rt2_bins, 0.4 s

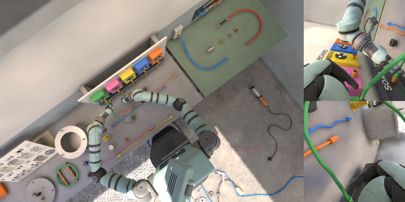R 616 35 65, 44 -1 -90, 2 100 0, 14, tips 13 21 105, 13 58 105, 5 36 62. L 613 147 196, 56 -26 -78, -2 95 -33, 14, tips 13 -21 104, 12 -58 105, 6 -36 62. Base. Camera 400 -82 1323, 6 -3 -100, -59 -80 -1

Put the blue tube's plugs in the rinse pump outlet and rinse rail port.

0 112 123 150 127 127 111 215 128 128 128 128 128 128 128 128 128 112 133 148 130 131 144 215 128 127 128 128 129 128 128 128 128 128 128 128
